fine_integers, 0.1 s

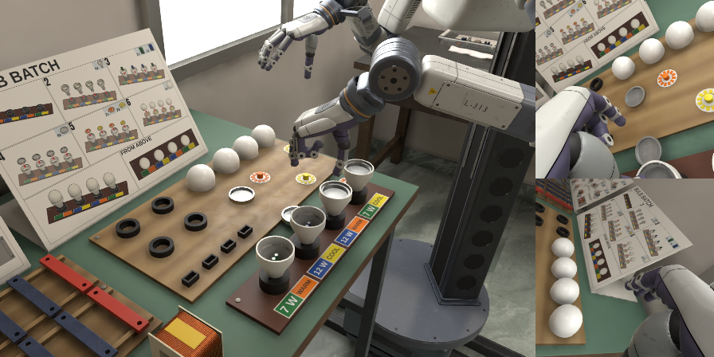R 448 29 988, 30 16 -94, 83 44 34, 96, tips 15 -12 123, 21 106 124, 4 106 125, -13 107 122, -28 104 102. L 406 381 944, 1 -1 -100, -93 37 -1, 41, tips 15 -8 124, 15 -86 126, 6 -44 74, -10 -41 64, -21 -39 59. Base. Camera 489 1061 1358, 0 -84 -55, -100 -1 1
44799,2948,98795,15075,25121,4338,9600,1495,-1206,12306,2111,10567,12423,395,10634,12532,-1254,10670,12162,-2814,10437,10222,40633,38118,94368,-17655,25946,-203,4120,1482,-849,12413,1456,-8580,12554,614,-4356,7386,-1029,-4108,6447,-2118,-3882,5852,0,0,0

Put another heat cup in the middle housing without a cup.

44918,2950,98752,15080,25134,4344,9600,1492,-1200,12307,2112,10562,12425,393,10631,12533,-1256,10665,12164,-2815,10434,10224,45933,35813,93216,-18661,25235,-208,4217,1471,-792,12412,1459,-8624,12552,615,-4374,7326,-1030,-4102,6522,-2116,-3873,5937,9,-7,1
